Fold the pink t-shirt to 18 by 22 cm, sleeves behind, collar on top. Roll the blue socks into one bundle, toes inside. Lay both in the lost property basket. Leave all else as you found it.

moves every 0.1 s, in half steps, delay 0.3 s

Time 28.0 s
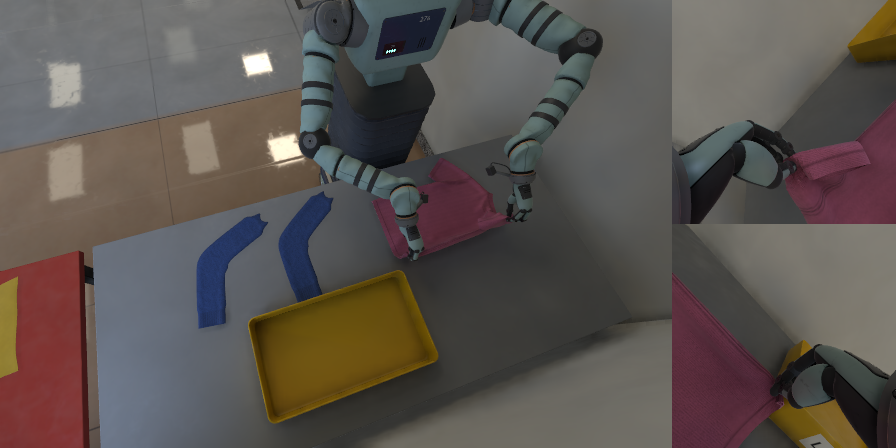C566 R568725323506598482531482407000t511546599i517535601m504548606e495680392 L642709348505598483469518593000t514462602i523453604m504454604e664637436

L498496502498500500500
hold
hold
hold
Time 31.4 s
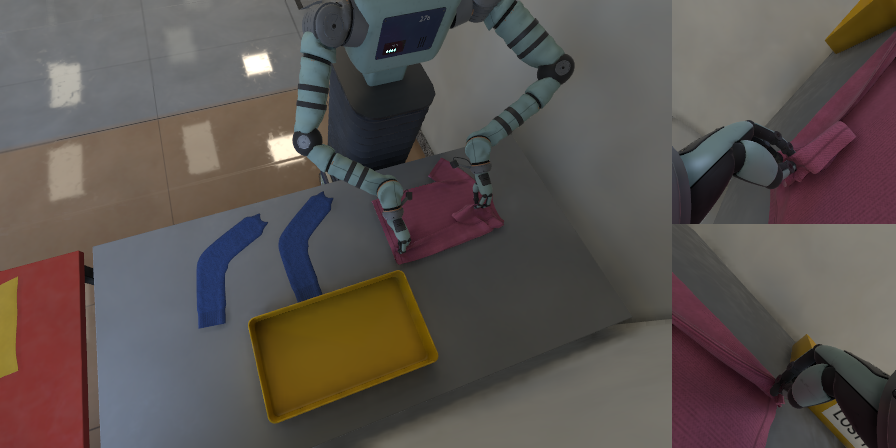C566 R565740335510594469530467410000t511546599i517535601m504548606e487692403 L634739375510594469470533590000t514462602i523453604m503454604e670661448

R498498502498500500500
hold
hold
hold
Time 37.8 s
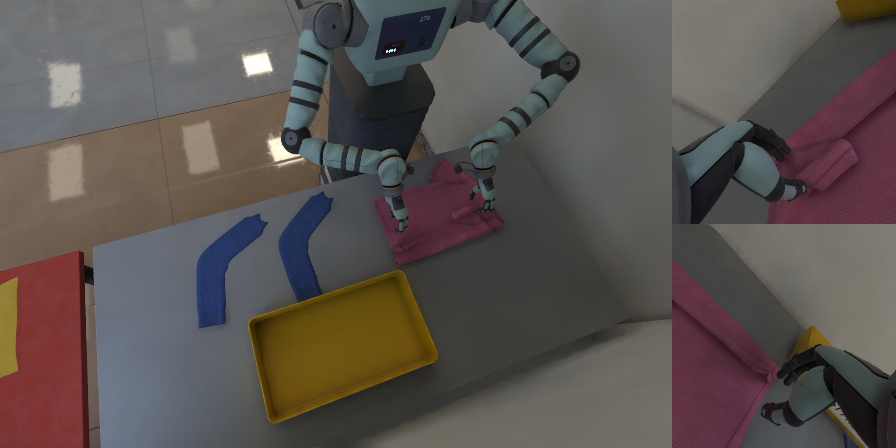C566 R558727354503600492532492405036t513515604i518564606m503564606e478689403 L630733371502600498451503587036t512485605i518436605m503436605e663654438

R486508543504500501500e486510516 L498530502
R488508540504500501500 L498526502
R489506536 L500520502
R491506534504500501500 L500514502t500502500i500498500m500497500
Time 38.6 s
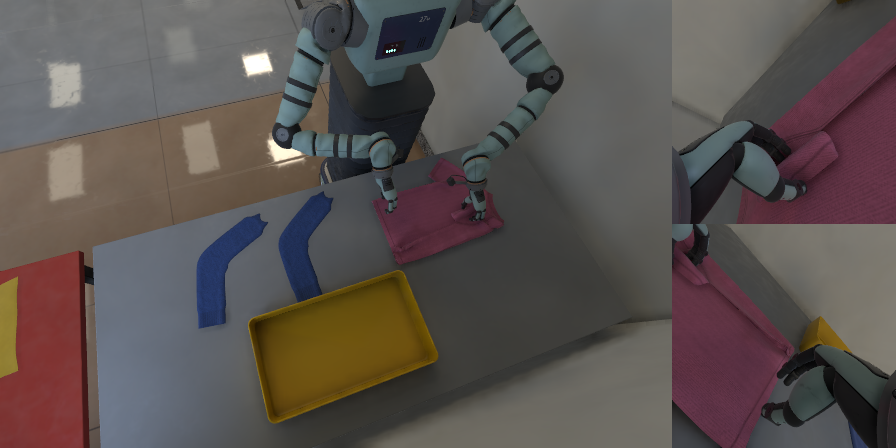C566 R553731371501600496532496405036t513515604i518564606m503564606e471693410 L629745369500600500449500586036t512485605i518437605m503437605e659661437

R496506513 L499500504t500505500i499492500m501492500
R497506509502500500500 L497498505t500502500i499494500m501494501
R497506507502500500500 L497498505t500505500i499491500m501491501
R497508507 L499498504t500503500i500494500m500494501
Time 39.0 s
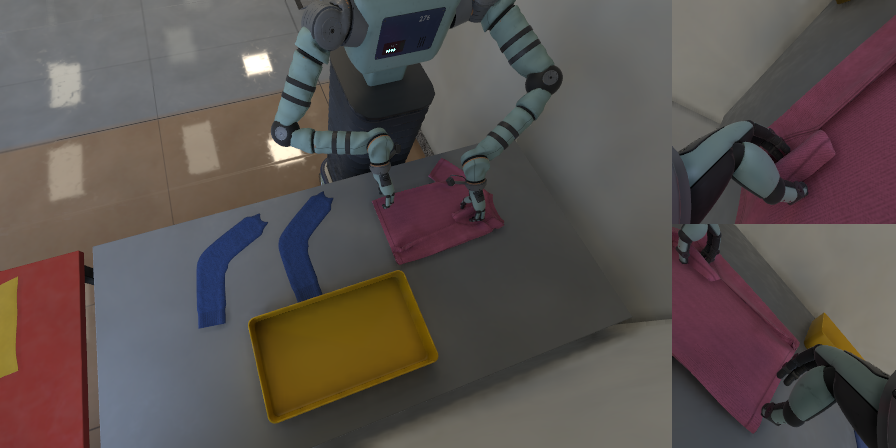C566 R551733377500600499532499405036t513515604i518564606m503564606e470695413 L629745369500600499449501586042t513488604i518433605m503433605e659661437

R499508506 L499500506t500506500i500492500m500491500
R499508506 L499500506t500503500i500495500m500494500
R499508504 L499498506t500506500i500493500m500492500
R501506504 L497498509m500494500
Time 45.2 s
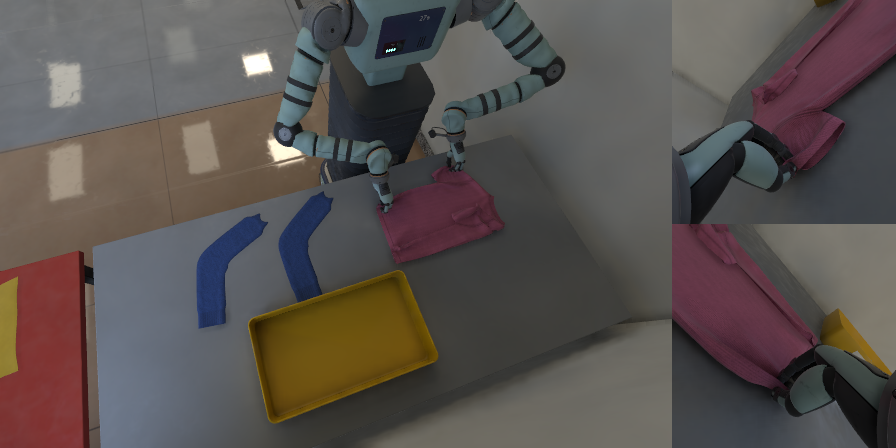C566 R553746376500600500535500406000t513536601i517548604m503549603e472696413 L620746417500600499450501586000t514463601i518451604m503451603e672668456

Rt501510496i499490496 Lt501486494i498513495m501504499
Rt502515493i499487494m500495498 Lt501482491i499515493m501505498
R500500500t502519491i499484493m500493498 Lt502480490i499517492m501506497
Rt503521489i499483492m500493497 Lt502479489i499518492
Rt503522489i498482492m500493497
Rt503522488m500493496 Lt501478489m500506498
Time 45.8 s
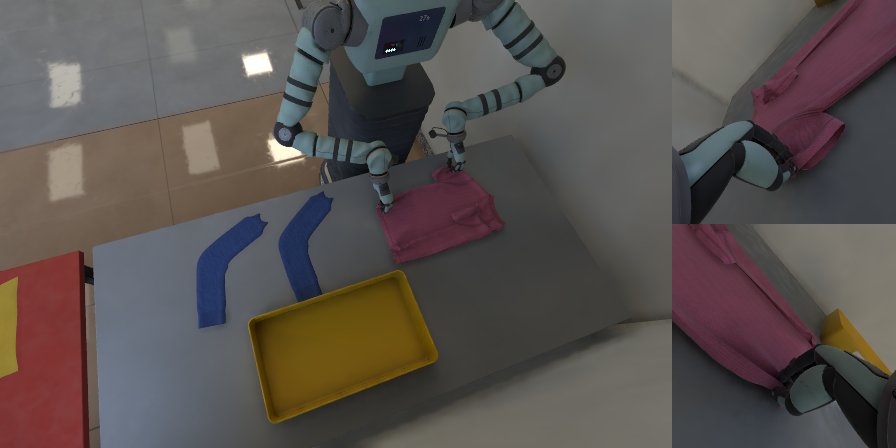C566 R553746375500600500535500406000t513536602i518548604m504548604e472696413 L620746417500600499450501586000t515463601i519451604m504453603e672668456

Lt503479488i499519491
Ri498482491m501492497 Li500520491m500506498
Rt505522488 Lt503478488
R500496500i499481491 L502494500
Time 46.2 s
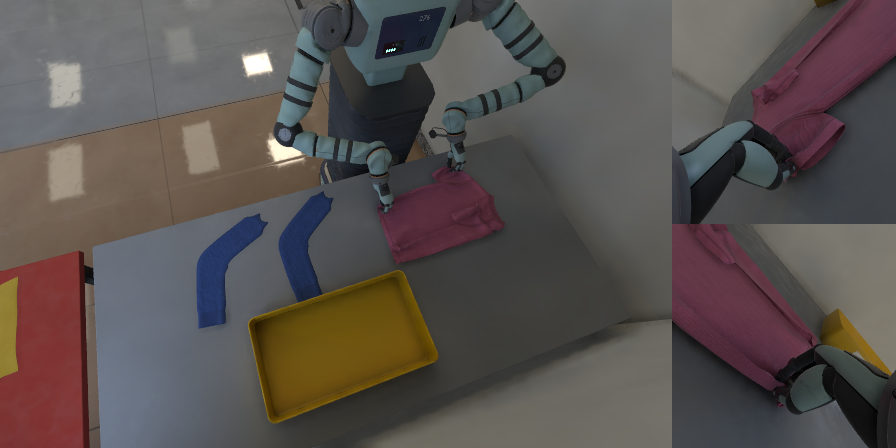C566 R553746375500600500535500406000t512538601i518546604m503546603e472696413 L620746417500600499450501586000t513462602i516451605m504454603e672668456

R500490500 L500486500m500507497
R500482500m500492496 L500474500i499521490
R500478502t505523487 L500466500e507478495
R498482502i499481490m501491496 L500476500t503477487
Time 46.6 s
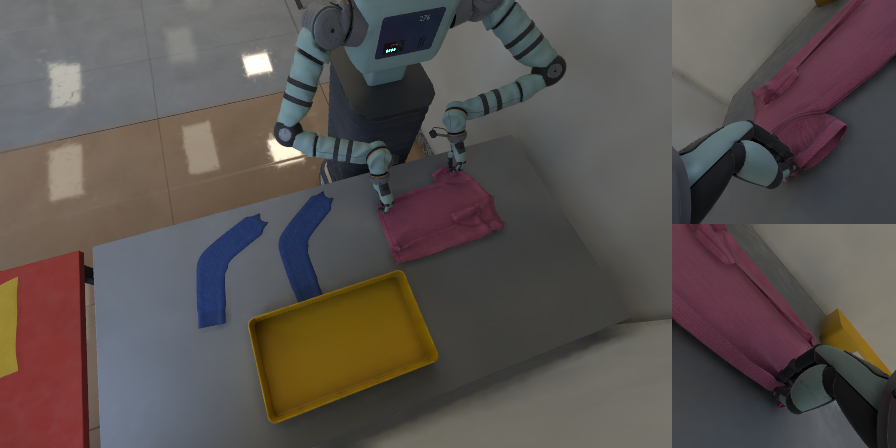C566 R554745375500600500535500406000t512538602i517546605m504546604e472696413 L621745417500600500450500586000t514462602i518451605m504454603e673667456

hold
hold
Li500522490
hold
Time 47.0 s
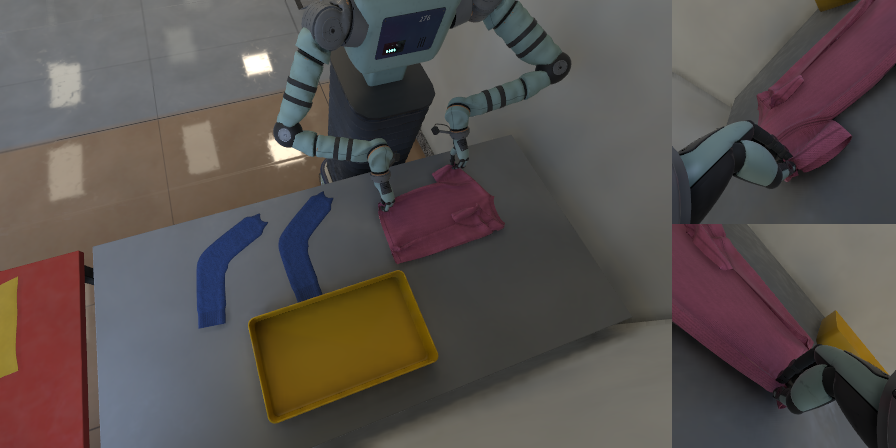C566 R553742375500600500535500406000t512537602i518546605m504546604e472695412 L621740417500600500450500586000t513462602i516451605m503455603e673664455

R500498502 Lm501507497
hold
hold
Lt502476486
R498496502 L500492502
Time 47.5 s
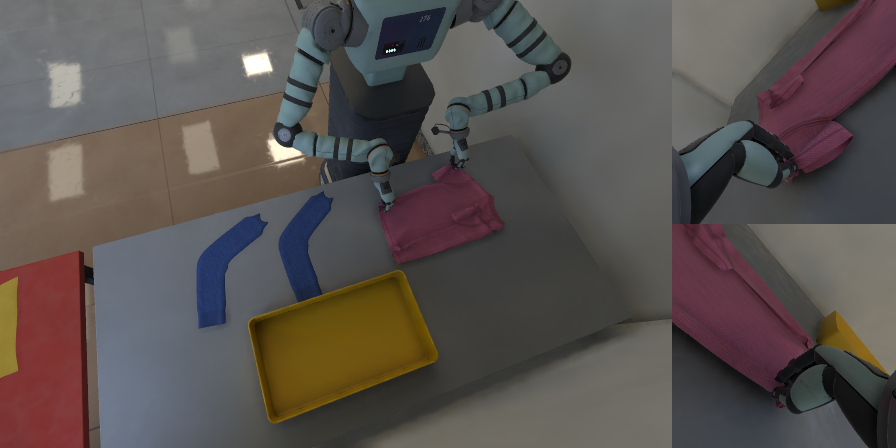C566 R554742375500600500535500406000t512537602i519546605m504546604e472695412 L621740416500600500450500586000t515462602i518451605m504455604e673664455

R498490500502500502500 L500478500502502502500
R498484500504500501500 L501466496505504503500
R500482498506500501500 L501462494504506501500
R500482498507500503500 L503462491504504501500
R498484498505500503500 L504464489505504503500
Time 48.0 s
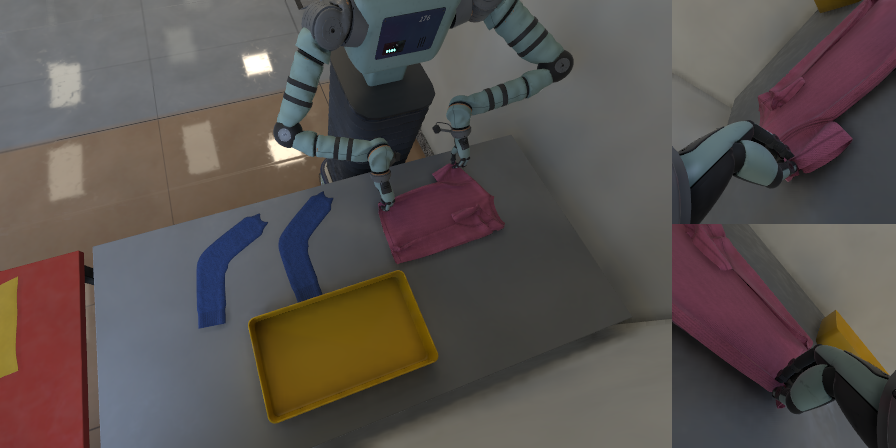C566 R553741375499600501535502406000t512537602i519546605m504546604e472695412 L621736416499600501451498587000t515462602i518451605m504455604e675661455

R498484498504500501500 L506464487505504503500
R500484500506500501500 L504466487504506501500e505462493
R500486498507500503500 L504466485504506501500
R499486496507500503500 L507466481504506501500
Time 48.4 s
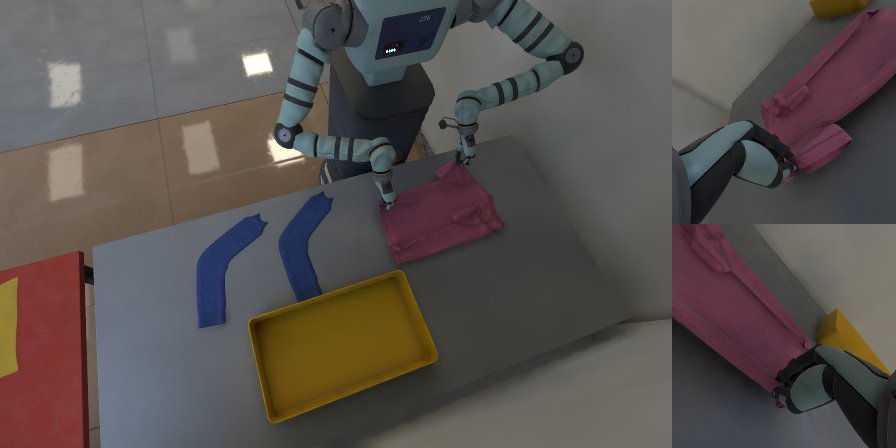C566 R553738374498600506535506406000t512537602i519546605m504546604e473694410 L622729413497600505454495589000t515462602i518451605m504455604e677654455

R501484494507500503500 L509466476505506503500
R503486491509502503500 L508466472507506503500
R502486490509502503500 L512468470507506503500
R502486488509502503500 L513470466507506503500
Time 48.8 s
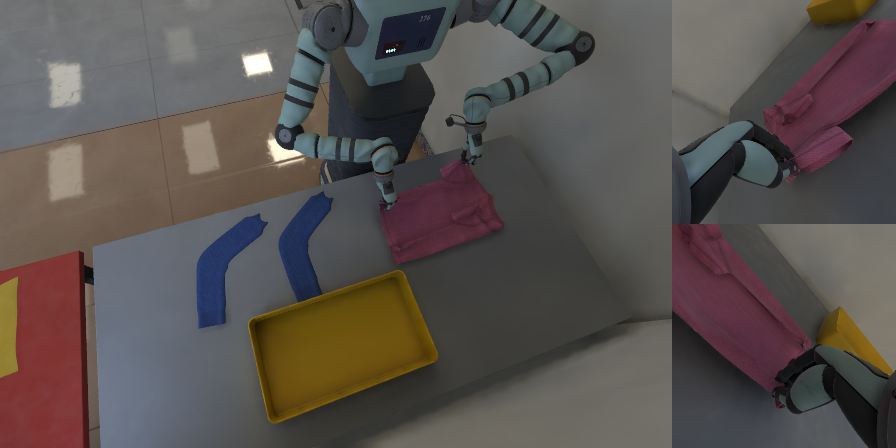C566 R553735373496599511534512407000t512538602i519546605m504546604e474692408 L623722409496600508458491590000t515462602i518451605m504455604e678646455

R502488488509500503500 L511472466507508503500
R504492487509500503500 L511480466505508503500
R504494489509502503500 L513486464504506501500
R504496487509502503500 L513494464506506501500
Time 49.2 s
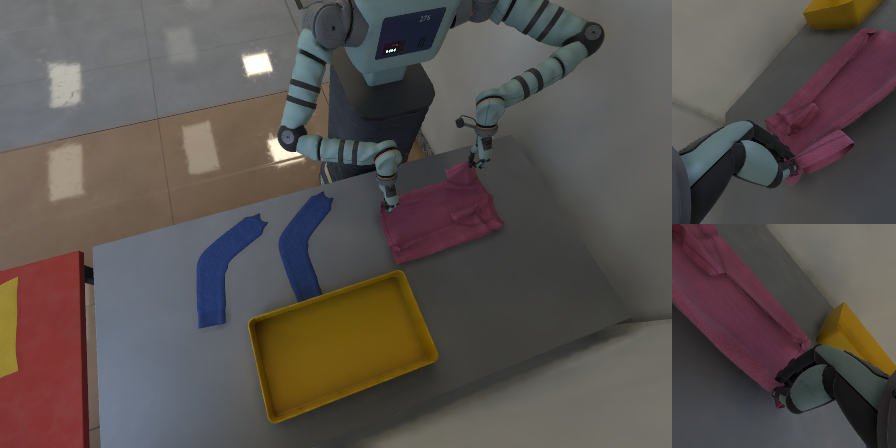C566 R554733371494598517533518407000t512538602i519546605m504546604e476691405 L626717403495599513462486592000t515462602i518451605m504455604e678641454

R504498485509502503500 L512500462509506503500
R504498485509500503500 L512504462509506503500
R506498485509500503500 L512506462507508503500
R506500485511502504500 L512508462507508503500
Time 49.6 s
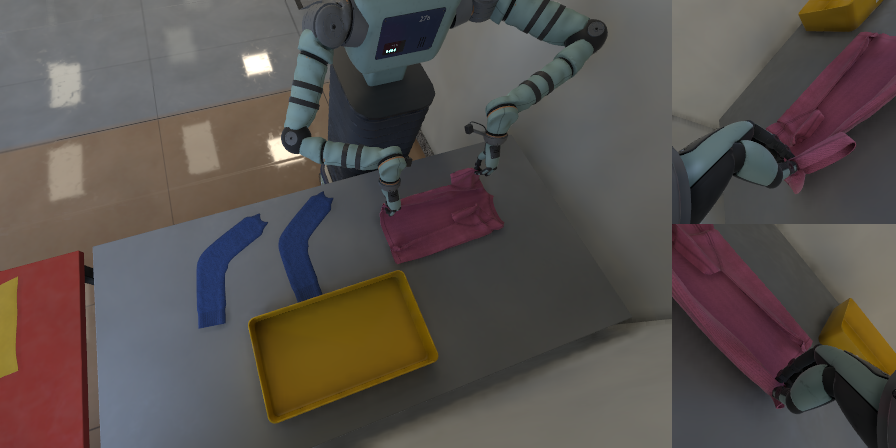C566 R555733367492597525531526409000t512538602i519546605m504546604e480689402 L629715393493598520468479592000t515462602i518451605m504455604e677638452

R504500487511502504500 L510510462509506503500
R504500487509500503500 L511510464509506503500
R504500487509500503500 L509514468506506501500
R502502490509500503500 L510520472506506501500
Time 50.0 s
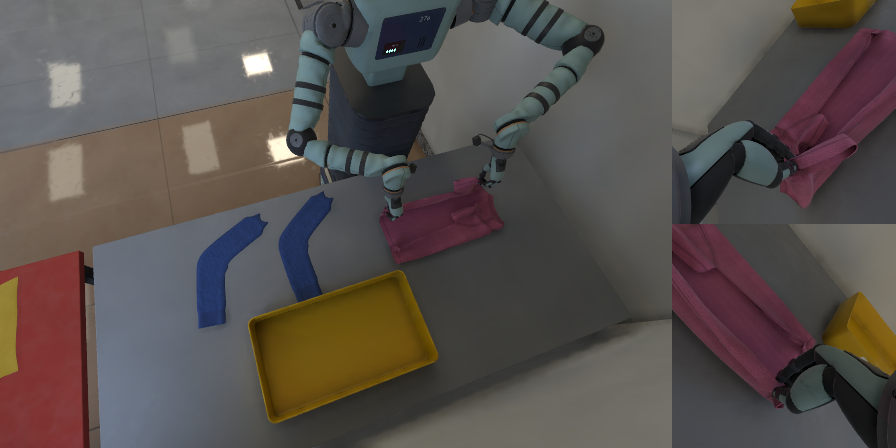C566 R556733364489594532530534411000t512538602i519546605m504546604e484687399 L632717385492596527474472592000t514462602i518451605m504455604e674640447

R502506490509500503500 L510526472506504501500
R504508489509500503500 L508532472506504501500e473522472
R504510489507500503500 L506536475506506501500
R502510490507500503500 L507536477506504501500
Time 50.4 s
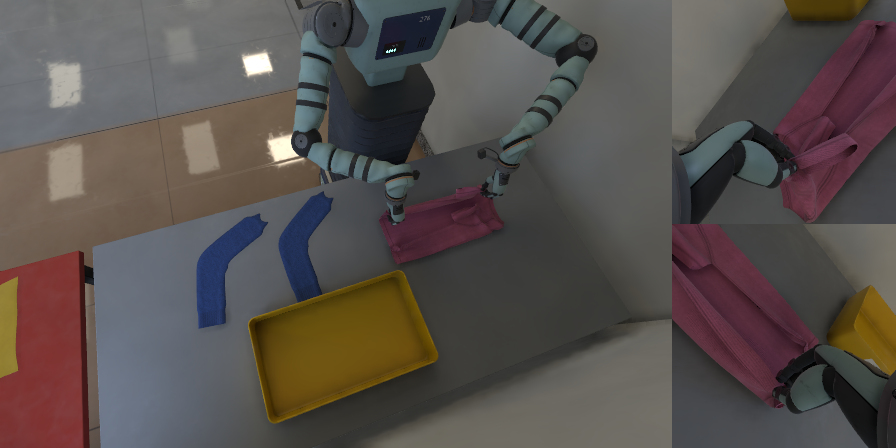C566 R557734361487591539529541413000t512538602i519546605m504546604e488686397 L634722378492594533478466592000t514462602i518451605m504455604e670644443

R501510494509500503500 L505532481506504501500
R501506496508500501500 L502524488506504501500
R502502498506500501500 L501514492506504501500
R500500500 L500504498
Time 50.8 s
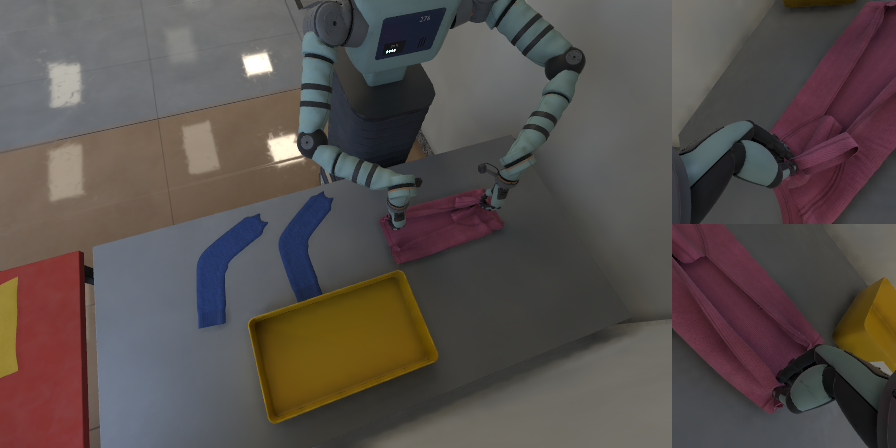C566 R558737359485588545528547416000t512538602i519546605m504546604e492685396 L636731372492592538482461590000t514462602i518451605m504455604e664650438

hold
hold
hold
hold
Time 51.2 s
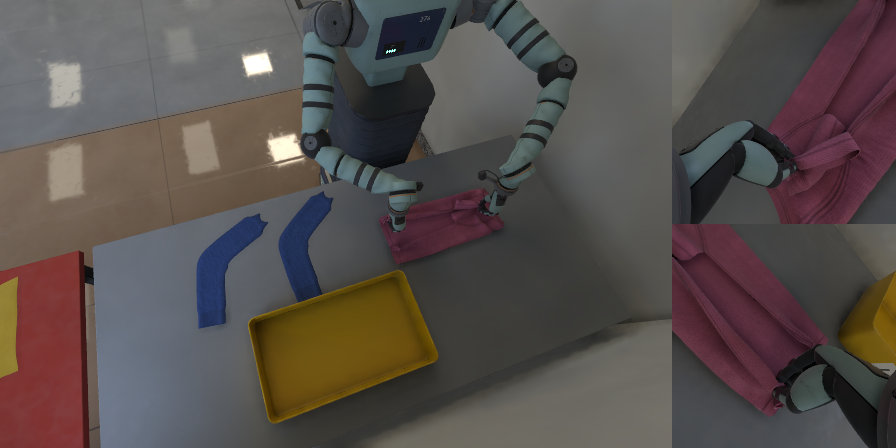C566 R558738358484587547528550418000t512538602i519546605m504546604e494685395 L636733371492591541484458589000t514462602i518451605m504456604e662652436

R501500496498500498500 L501502494498502500500
R502502490494500499500 L502508488
R502504490491500497500 L502512486496502499500
R503506491491500497500 L502512488494504499500
R501506494490500498500 L500512490494504499500
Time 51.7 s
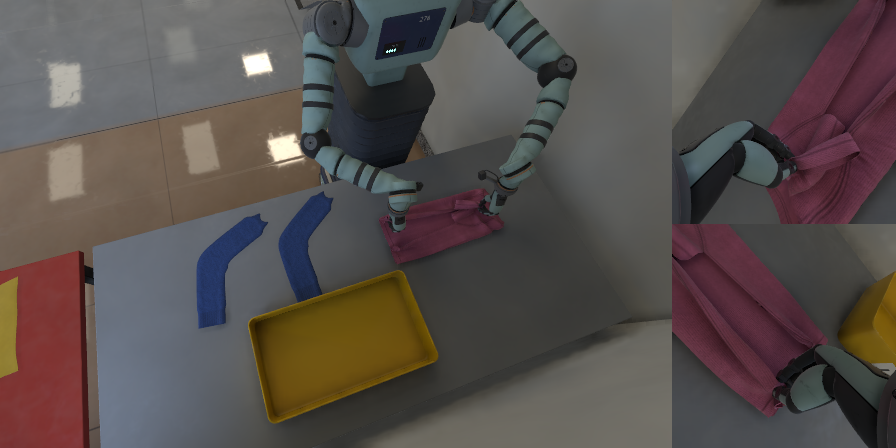C566 R558738358485587546528549417000t512538602i519546605m504546604e494685395 L636733370493591541484459590000t514462602i518451605m504456604e662652436

R501506496490500498500 L501512492496502499500
R501506496491500495500 L503514493496502499500
R501508496491500495500 L503516493494500499500
R501510496491500497500 L499516496494500499500
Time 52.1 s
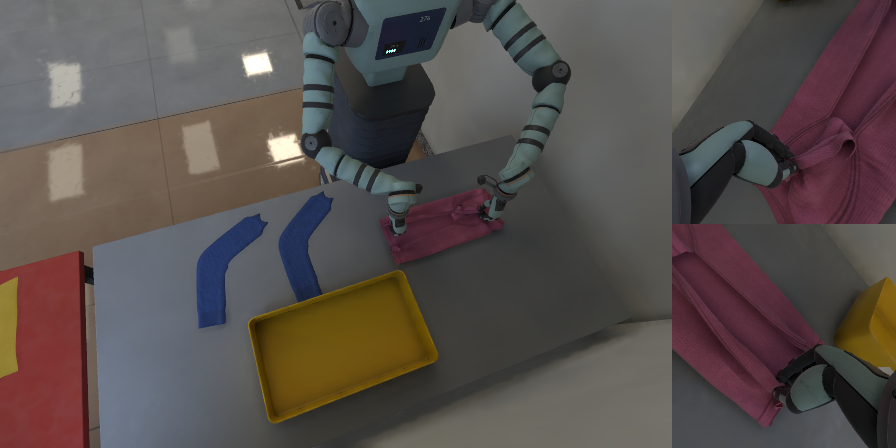C566 R559740355486591540529542414000t512538602i519546605m504546604e494686396 L637737367494592538486462591000t514462602i518451605m504456604e659656435

R502508498491500497500 L500514498
R500504500
L500500502498500500500
hold
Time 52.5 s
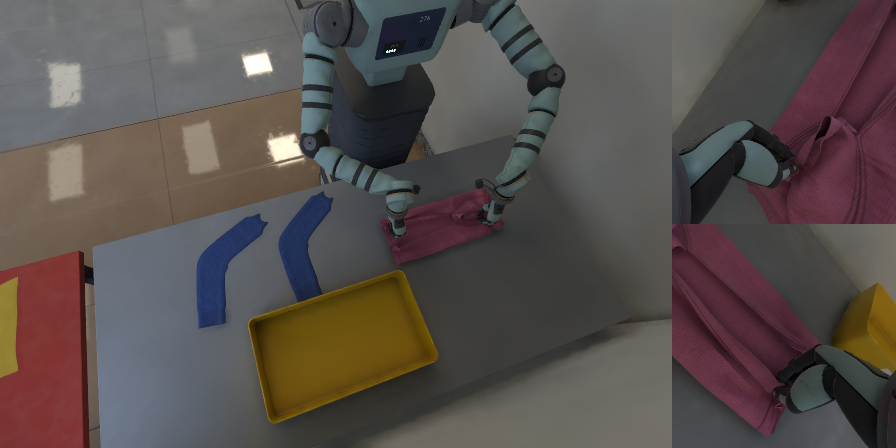C566 R560743354489593535530536412000t512538602i519546605m504546604e493687397 L637741365495594535486465593000t514462602i518451605m504456604e658658435

hold
hold
hold
R500494500496500499500 L498496502496500499500
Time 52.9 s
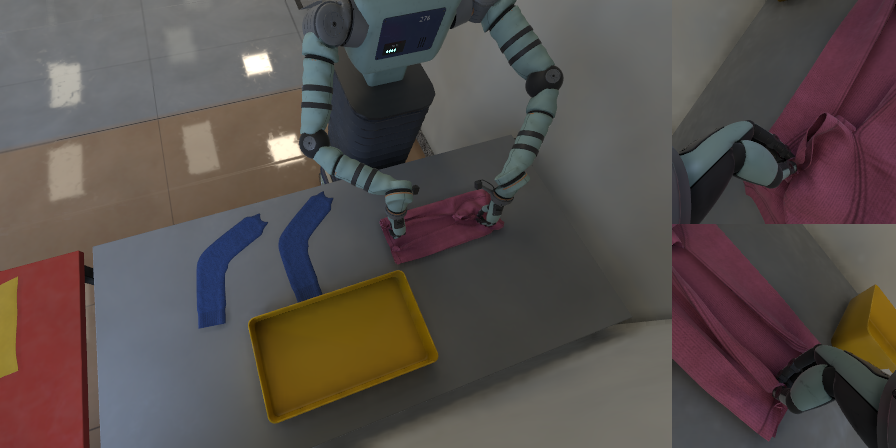C566 R560744353489594533530534411000t512538602i519546605m504546604e493688398 L638742365495594534487466593000t515462602i518451605m504456604e658659435

R500494500490500498500t504519490i498484492m500493496 L498494502490500498500t502480489i498519491m500505497
R500494502489500496500t502505498i499495497m499500499 L500492500488500498500t500495498i499508497m500498500
R500494500489500496500t501494502i499502500m499503500 L500492500490500500500t498506501i499501499m500496501
R499494496490500498500t501485503i500510501m500510501 L500494498490500500500t498515502i499493500m500489502
R499494496490500498500t501488503i500505501m500505501 L499494496488500498500t498511502i499497500m500494502
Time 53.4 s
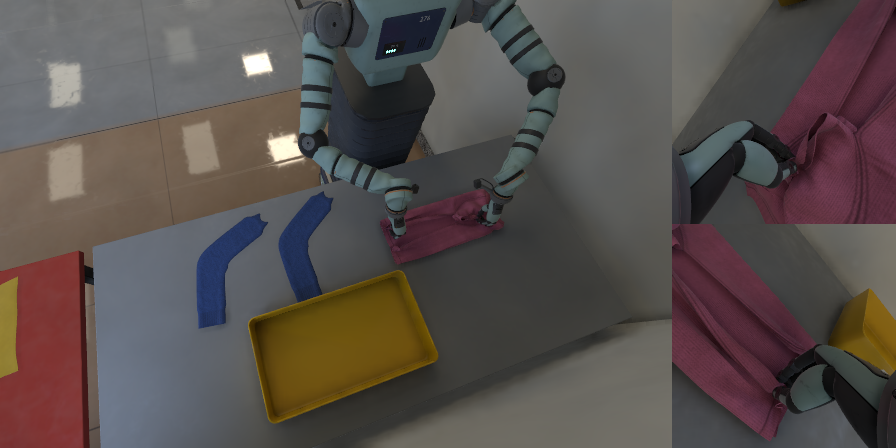C566 R560743353491596527530529409000t512538602i518546605m504546604e491688399 L638742364496596528486472595000t515462602i518451605m504455604e660659436

R501494496489500496500t501486501i500509500m500508500 L499492496488500498500t499513502i500492501m500492501
R503494493487500496500t500489500i500508500m500508500 L499492494488500498500t500511501i500491500m500491500
R504494489487500496500t500492500 L500492488488500498500t500508500
R506494485487500496500 L501494482486500498500m500495500
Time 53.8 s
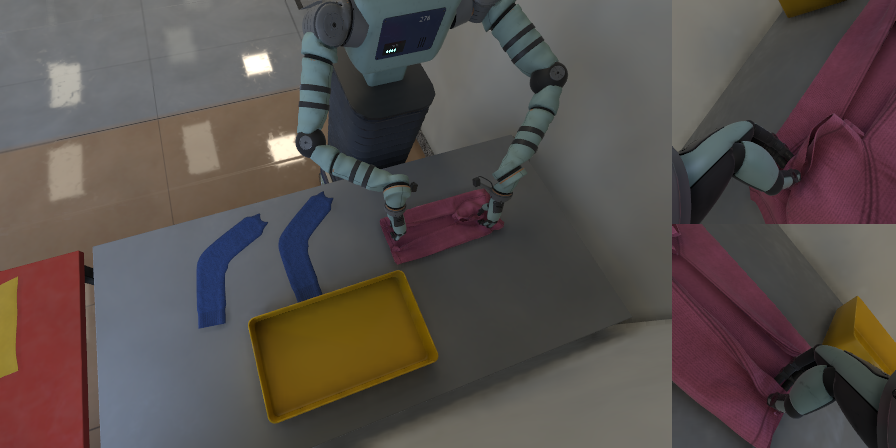C566 R560742351494598519531520407016t513525605i518554606m503554605e490689399 L638741363497598520486480597015t512475604i517447605m504447606e661658438

R509496478485500494500 L502494475484500498500
R512496476485500494500 L502494471486500498500
R511494480485500494500 L501494478486500498500
R506492487485500496500i500501500m500501500e500496498 L502492484486500498500t500501500i500499500m500499500e498504498
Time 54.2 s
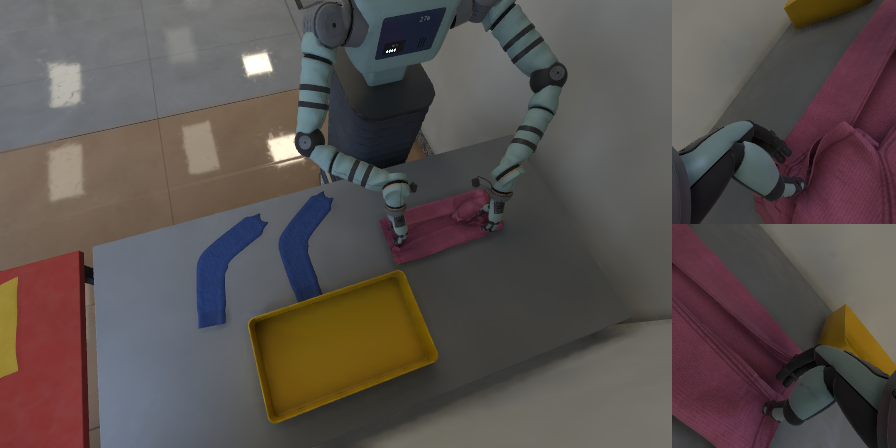C566 R562742347497600509531510406031t513517605i518561606m503561605e490690400 L638740358498600509486491599030t512482604i518439605m504439605e661660438

R499488496491500497500 L503486493488504498500e505496503
R494482501t500499500i500502500m500502500 L505478503490508498500t500502500i500499500m500498500e513492508
R490472504m500501500 L507472509492508499500i500499500
R489462506t500498500i500502500m500502500 L514464512492508501500t500502500i500498500m500498500
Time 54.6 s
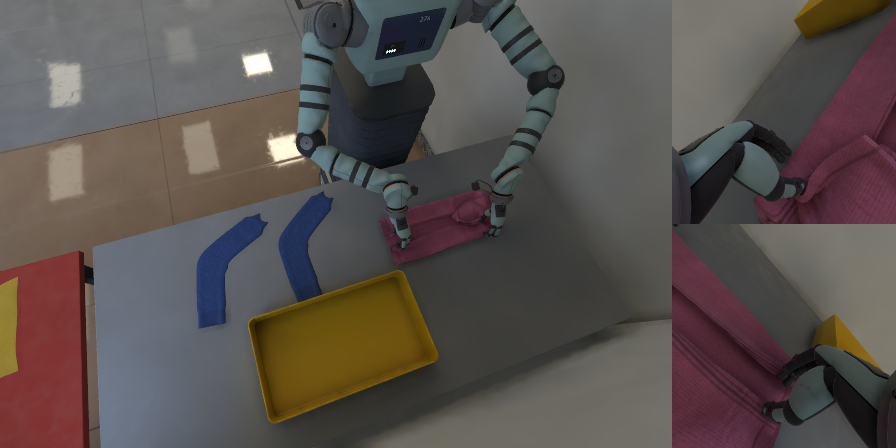C566 R564741343500600500532500405032t513517605i518561606m503562605e490689399 L639739354500600499487501599032t512483604i518438605m504438606e661660438

R485452506m500501500 L519456515492510499500
R479442509t500498500i500502500m500502500 L521448517492510499500t500502500i500498500
R474434512m500501500 L526440522494508501500m500499500
R472430514t500498500i500502500m500502500 L526436526494508501500t500502500i500499500m500498500
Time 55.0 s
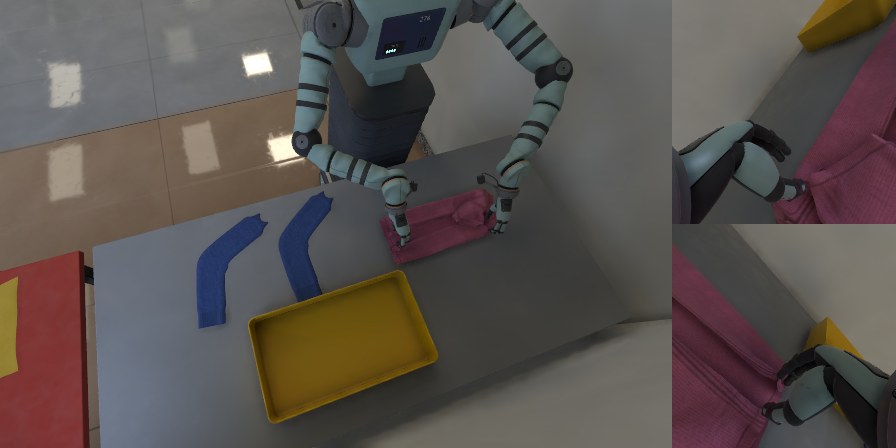C566 R561733344500600500532500405035t512516605i518563606m503564605e486687399 L642732355500600493494507600035t512485604i518436605m504436606e667656443

R469424521m500501500 L529430532494510499500i500499500
R467426523 L530432534494510499500
R478452516 L518456524
R493482505
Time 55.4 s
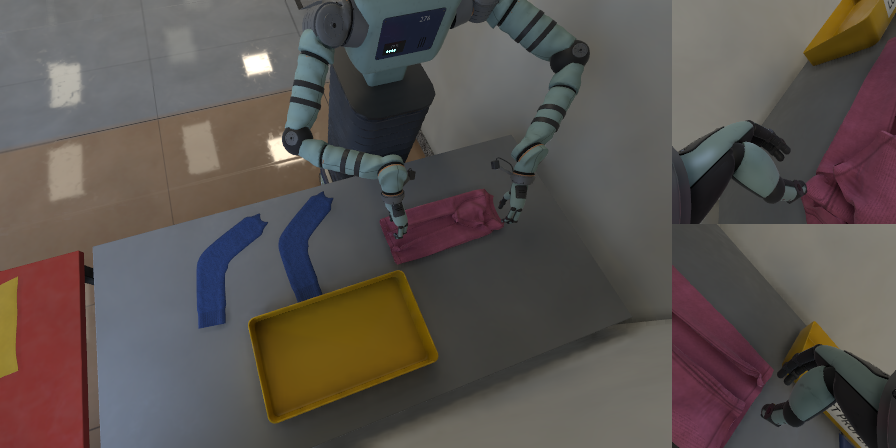C566 R555719347500600500532500405039t512514605i518565606m503565605e479684398 L648718360500599488501512599038t512486604i518435605m503435606e676647451

L500498500500500500500
hold
hold
R525496520500488500500 L494500501500510498500
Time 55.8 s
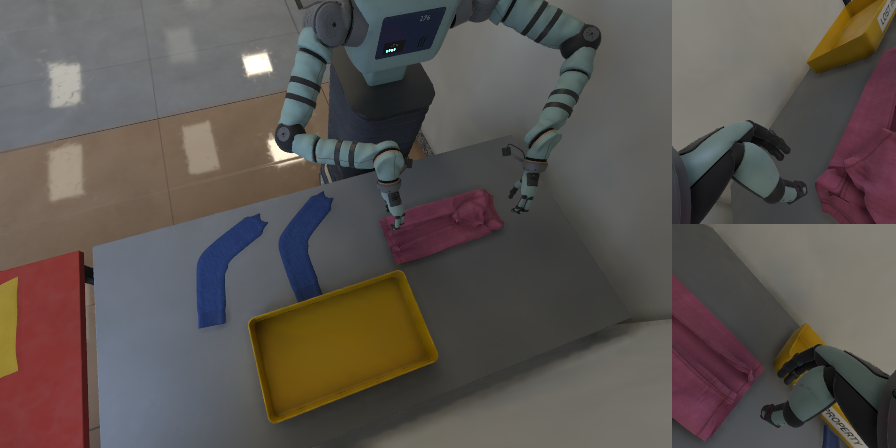C566 R553713349500600500532500405039t512514605i518565606m503565605e476682398 L650713363500599486503514599039t512487604i518435605m503434606e678643455

R552496538498474500500i500499500m500499500e523498490 L490504502498522498500m500501500e494488487
R563498541498468500500 L488508502498526498500
R563500539500468500500t500501500 L488508500500524498500
R561500539502468500500 L486508498500524498500
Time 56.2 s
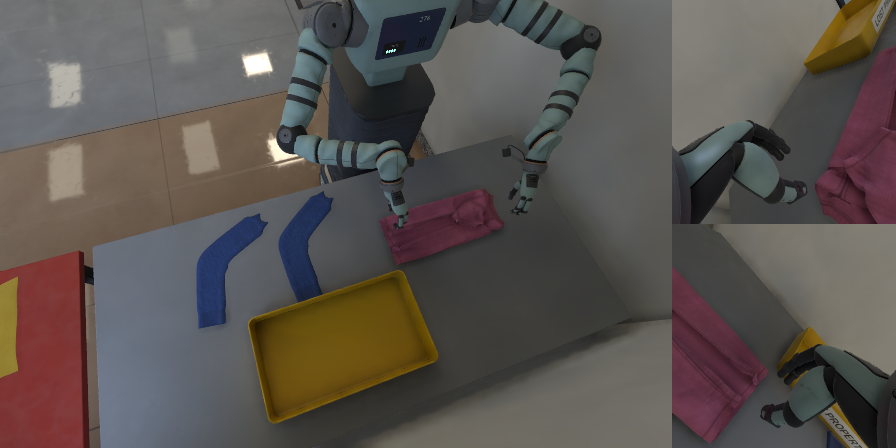C566 R558713353500600500541500409039t512514605i518565606m503565605e479682397 L650714363499599486511514598039t512487604i518435605m503434606e678642454

R558500538502468498500i500499500 L488506500499524496500t501499500i500501500
R556502538500468498500 L488506500497524496500e484480474
R556502538500468500500 L486506500497524496500e489500483
R556500538500468500500m500499500 L488506500499524496500
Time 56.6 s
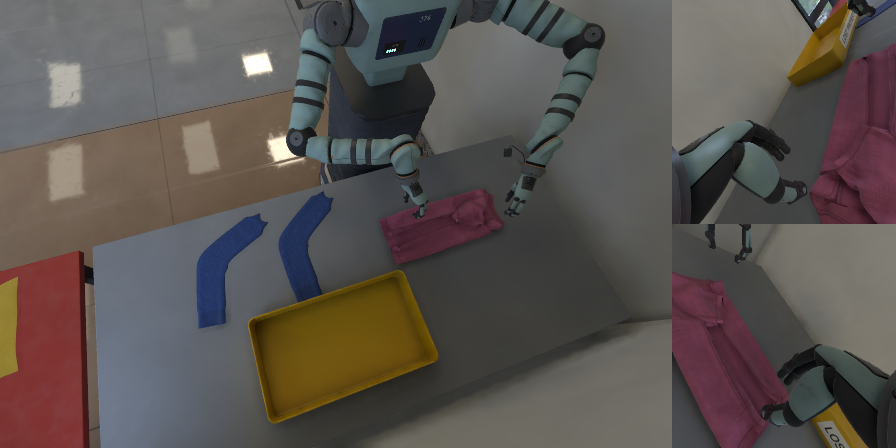C566 R571713360499600500559500419038t512514605i518565606m503564605e484682395 L647716362498599485527515595039t512487604i518435605m504435606e677640451

R556502536500468498500t500501500i500499500 L486508500500526498500
R556502534500468498500 L486506500498526498500
R554502532500468500500 L488506502498526498500
R554504532500468502500 L488506502497524496500
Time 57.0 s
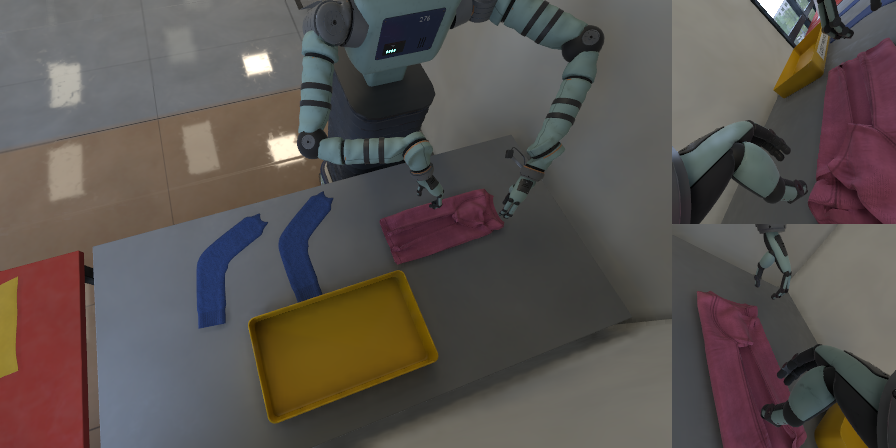C566 R585715368500600500579500439037t512514605i518564606m503564605e494682394 L645718361498599485547515587038t513486604i518436605m504435606e675643449

R554506532500468502500 L486508500497524496500m500501500
R552506533501468504500 L486508498497526496500
R551508531501468504500 L488506498498524498500
R551510529501468504500 L488506498500524498500t500499500
